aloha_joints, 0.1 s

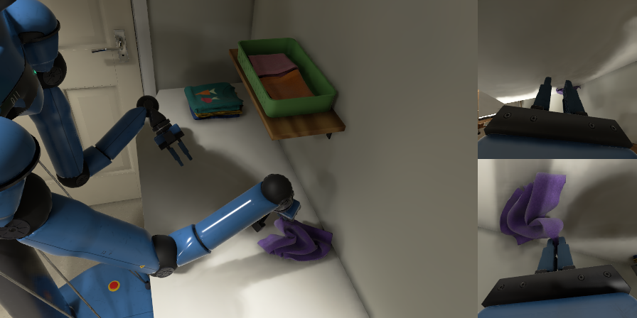R joints -7 31 89 14 -97 -29, 664 -84 911, 34 29 -89, -66 75 -1, 9. L joints 34 -8 122 51 -104 -98, 423 243 863, 45 -61 -65, 89 27 36, 26. Torso joints 612. Base. Camera 304 -658 1759, 24 68 -70, 96 -27 7
[0.594, -0.134, 2.131, 0.895, -1.815, -1.712, 0.27, -0.130, 0.539, 1.557, 0.248, -1.691, -0.511, 0.10, 0.612, 0.000, 0.000, 0.000]

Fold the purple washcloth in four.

[0.594, -0.135, 2.131, 0.895, -1.815, -1.712, 0.27, -0.113, 0.505, 1.665, 0.276, -1.760, -0.506, 0.05, 0.612, 0.000, 0.000, 0.000]
